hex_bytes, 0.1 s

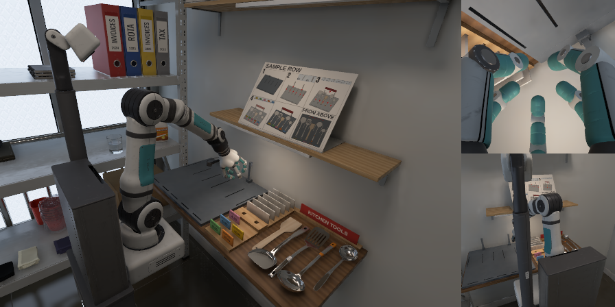R 66 599 1110, 44 85 29, 64 -52 56, 45, tips 0 -30 147, 29 -9 146, 18 24 147, -18 25 146, -29 -9 147. Base. Camera 748, 2 41 91, 100 -6 0

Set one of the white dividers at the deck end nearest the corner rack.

7C37A77DF82E7F97F1B79800800800800800800800800800800800800800800800800800800
